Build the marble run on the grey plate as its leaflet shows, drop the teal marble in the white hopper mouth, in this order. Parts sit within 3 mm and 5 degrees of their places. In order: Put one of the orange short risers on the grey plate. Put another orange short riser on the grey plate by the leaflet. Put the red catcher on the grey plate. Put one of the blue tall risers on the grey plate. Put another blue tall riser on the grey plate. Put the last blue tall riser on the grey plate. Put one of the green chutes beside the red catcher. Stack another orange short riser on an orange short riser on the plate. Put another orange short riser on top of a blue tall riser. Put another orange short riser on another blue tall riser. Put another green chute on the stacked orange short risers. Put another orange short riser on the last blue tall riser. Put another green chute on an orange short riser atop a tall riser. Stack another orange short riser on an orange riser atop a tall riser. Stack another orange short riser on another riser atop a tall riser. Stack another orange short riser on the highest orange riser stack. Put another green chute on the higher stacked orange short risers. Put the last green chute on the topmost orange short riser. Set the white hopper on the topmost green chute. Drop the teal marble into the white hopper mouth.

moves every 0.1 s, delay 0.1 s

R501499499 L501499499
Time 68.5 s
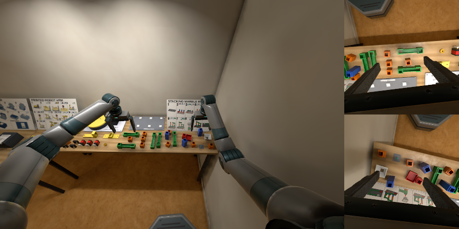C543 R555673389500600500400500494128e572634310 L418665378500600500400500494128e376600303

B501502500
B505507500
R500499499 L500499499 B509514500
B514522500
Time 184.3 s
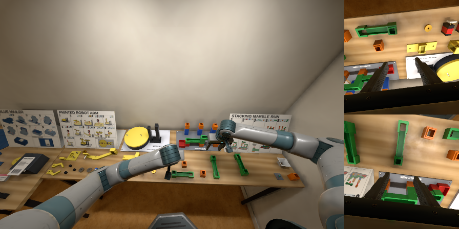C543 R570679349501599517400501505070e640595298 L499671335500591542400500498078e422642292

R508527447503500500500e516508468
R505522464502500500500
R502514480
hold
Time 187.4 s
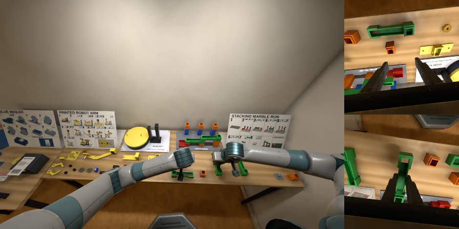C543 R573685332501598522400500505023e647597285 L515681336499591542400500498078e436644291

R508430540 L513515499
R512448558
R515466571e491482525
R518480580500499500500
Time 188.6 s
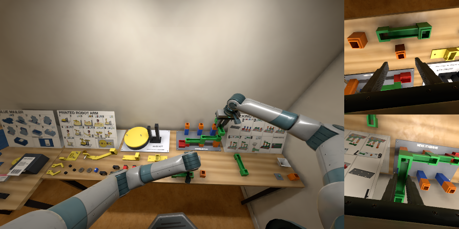C543 R585660386500598520400499504023e637586306 L521688336499591542400500498078e441645290

R500500500
hold
hold
hold
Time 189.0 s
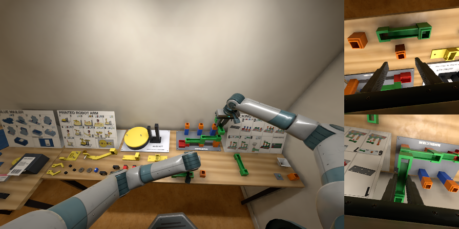C543 R586661388501598521400500504023e637587306 L521688336499591542400500498078e441645290

hold
R499506499500499500500 L499511499501499500470
R498513499 L499523498
R498519499e496506502 L499533498
R498521499501499499500 L499533499
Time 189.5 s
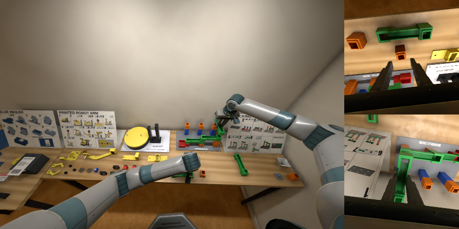C543 R586663388500598520400500503023e636587306 L521691336499591542400500498048e441646289

R499518499 L499528499
R499514499 L499523499
R499511498 L499515498
R499508498 L499509499
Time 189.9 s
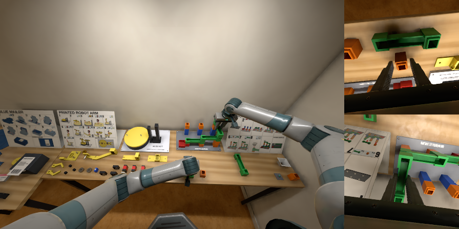C543 R586669388501598521400500503023e636589306 L521700336499590543400500497048e440648286

R499505499 L499504499
hold
hold
L499500499500500500460
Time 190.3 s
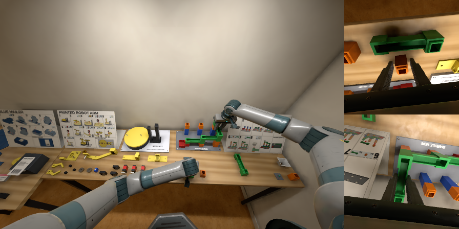C543 R586671388501598521400500502023e635590307 L521703336499590543400500497048e440648285

L499499499500500500460
R499500499500500500500 L499499499500500500460
hold
hold
hold
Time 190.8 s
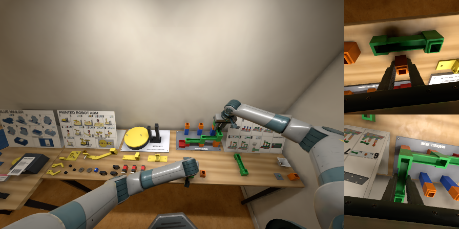C543 R586671388501598521400500503023e635590307 L521703336499590543400500497031e440649285

R499500498500500500514 L500489501e501495507
L500477505e502492513
R499499499 L503465519
R499496499 L505458535500501500500
R499485499 L507456551
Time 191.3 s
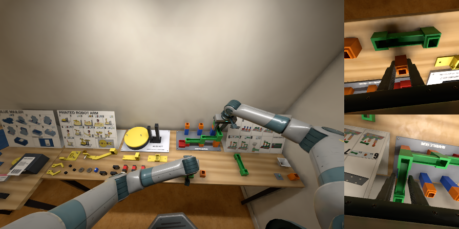C543 R586672388500598521400500502037e635590306 L521698338499590543400500497031e440647288

R500472499 L508456561500501500500
R500452498 L509457566500502500500e518464542
R504437496500502500500 L509458568e519461542
R517435486499508500500 L509458568e520459542
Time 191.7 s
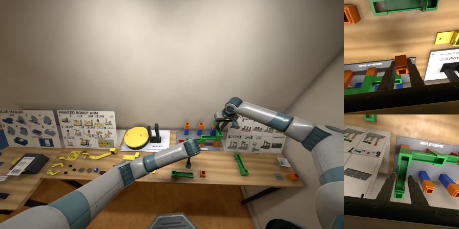C543 R586665388500598521400500503037e636588306 L524685355499591542400500499031e445639298

R534444475498515500500 L510458568501502499500
R551469464497521500500 L510458568501502499500
R562493457496526501500 L511459568
R568512453496528501500 L509460568501502500500
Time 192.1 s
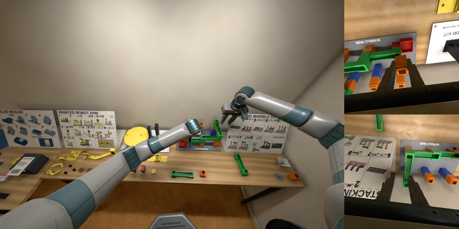C543 R594648382503598520401500514037e644579301 L527673376500591542400500501031e452626311

R569522451496529501500e531490452 L509464566501502500500
R569525452496529501500 L507474557
R568525451496529502540 L505485544
R568526451496529502500 L502493527501501499500
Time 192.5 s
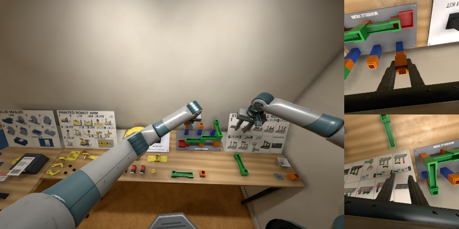C543 R614653368507599514410500543037e653576286 L530662397500591542400499502031e460612320

R568525451497529502500
R568525451497529502500
R568525451497529502500
R568525452498529503500
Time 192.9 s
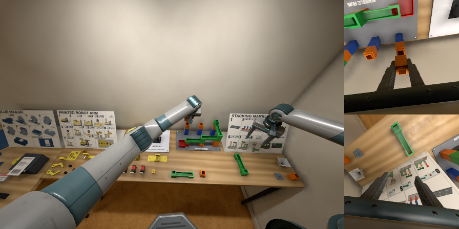C543 R636661354508599508427500569077e660572271 L531660404501591542400500503031e463608322

R568525452498529503500
R568525452498529503500
R568525452498529503500 L499499499
R568525452499529503500
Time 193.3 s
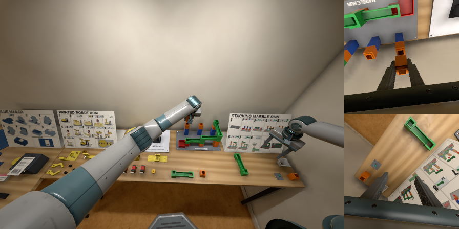C543 R657670339506600503452500588077e664567260 L531660404502590543400500503031e463608322

R567525453499529503500
R567526453500529503500
R564527455500528503500
R553527463500523502500
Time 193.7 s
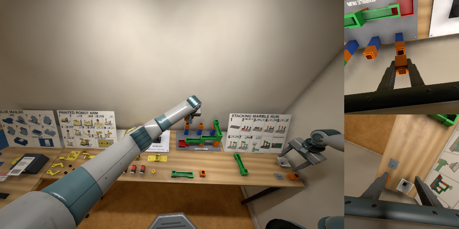C543 R677678325502600500481500598077e665563254 L531661404502590543400500503031e463608322

R540526472500517501500
R523519483500510500500
R512510491
hold
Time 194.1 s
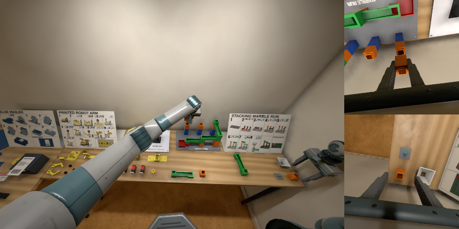C543 R692687316500600500502500600077e665565254 L531661404502590543400500503031e463608322

hold
hold
R499498499500500500500
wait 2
R498512500500500500470 L499506499
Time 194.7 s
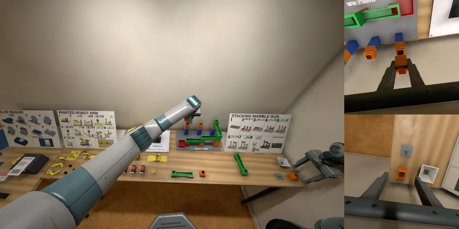C543 R693688315500600500504500600077e665566254 L531661404502590543400500503031e463608322

R497524500 L499513499
R497533500 L499519499
R498534500 L499521499
R499529499e493523516 L500518499500500500500
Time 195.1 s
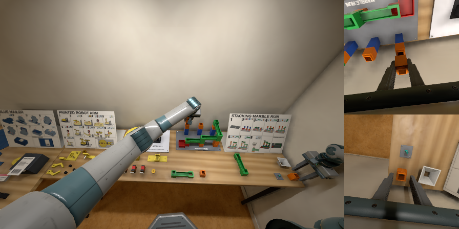C543 R693693315500600500504500600047e664570256 L531664404501591542400500503031e464609321

R499522499 L499514498
R499514499 L499511498
R499508499 L499508498
L498505499
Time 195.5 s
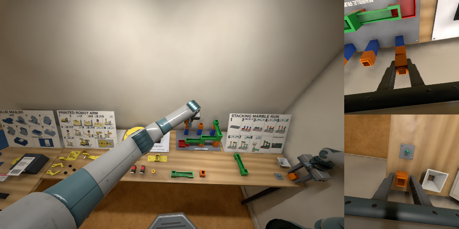C543 R693702315500600500504500600047e663576260 L531669404501591542400500503031e465610320

L499502499
hold
R499499499500500500460
R499499499500500500460
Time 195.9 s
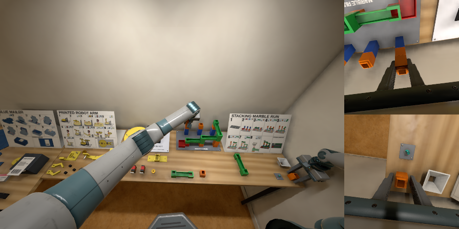C543 R693703315500600500504500600047e662577260 L531671404501591543400500503031e465611319

R499499499500500500461
hold
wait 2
R499486499 L499499499500500500514
R498472499
